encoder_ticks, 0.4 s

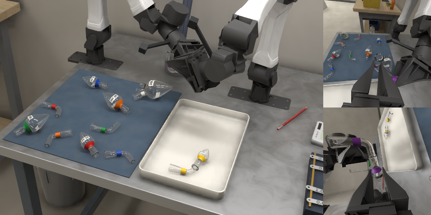R joints 85 1 142 -32 120 -95, 221 93 139, 58 76 -31, 3 -40 -92, 28. L joints 16 -5 122 51 31 99, 280 64 190, -12 -86 -50, -98 19 -8, 15. Camera 1228 365 738, -77 -26 -58, -35 94 4
3011,2054,3665,1688,3416,973,28,2225,1988,3436,2625,2395,3179,15

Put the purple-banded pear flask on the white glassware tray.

3011,2054,3665,1689,3419,973,18,2224,1983,3443,2624,2395,3175,5
